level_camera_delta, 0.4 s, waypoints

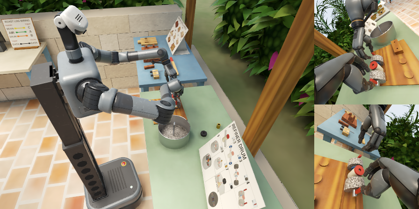R 122 892 1054, 4 100 4, 34 -5 94, 26, tips 16 26 123, 26 69 124, 6 69 125, -13 40 66. L 81 857 1185, 6 100 -3, -56 6 82, 29, tips 17 -24 124, 26 -69 124, 6 -69 124, -13 -40 67. Base. Camera 1011, -1 67 74, 100 2 0

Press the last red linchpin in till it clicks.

R500497497500500501503t502498501i500499500m500500500r500500500 L502502501500500500499t500500500i500500500m500500500r500500500 B500500500
